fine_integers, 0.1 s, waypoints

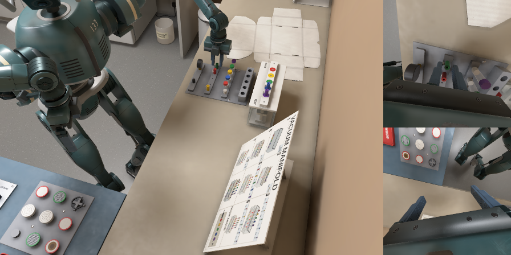R 300 -208 308, 0 -1 -100, -74 68 -1, 110. L 286 502 46, 0 -1 -100, 94 35 -1, 25. Base. Camera 908 -399 992, -41 46 -79, 78 62 -4
30027,-20759,30778,12604,-28732,117,11000,28566,50237,4597,17874,25821,-145,2458,0,0,0

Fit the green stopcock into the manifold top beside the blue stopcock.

30031,-20757,30777,12384,-28850,72,11000,28564,50220,4617,18052,25716,-87,0,0,-8,1
